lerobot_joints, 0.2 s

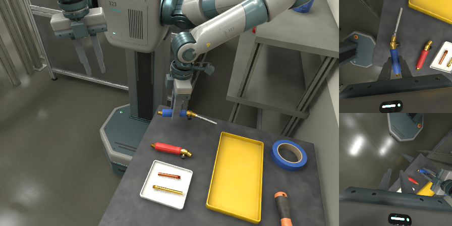R joints 129 7 -107 89 -47 76 42, 528 83 250, -4 11 -99, -50 86 12, 30. L joints -36 127 30 133 104 -59 -4, 444 318 67, 3 -5 -100, 90 43 1, 26. Torso joints 620. Camera 1050 453 680, -69 -17 -70, -30 95 5
{"right_j1.pos": 128.9, "right_j2.pos": 7.4, "right_j3.pos": -107.2, "right_j4.pos": 89.3, "right_j5.pos": -46.9, "right_j6.pos": 75.9, "right_j7.pos": 42.1, "right_grip.pos": 23, "left_j1.pos": -36.0, "left_j2.pos": 126.8, "left_j3.pos": 30.1, "left_j4.pos": 133.0, "left_j5.pos": 104.2, "left_j6.pos": -59.0, "left_j7.pos": -4.1, "left_grip.pos": 21, "t1.pos": 619.9}

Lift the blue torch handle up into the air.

{"right_j1.pos": 129.7, "right_j2.pos": 8.0, "right_j3.pos": -108.9, "right_j4.pos": 87.9, "right_j5.pos": -43.0, "right_j6.pos": 72.3, "right_j7.pos": 54.3, "right_grip.pos": 23, "left_j1.pos": -32.8, "left_j2.pos": 124.4, "left_j3.pos": 28.2, "left_j4.pos": 132.4, "left_j5.pos": 107.1, "left_j6.pos": -57.6, "left_j7.pos": 10.8, "left_grip.pos": 13, "t1.pos": 619.8}
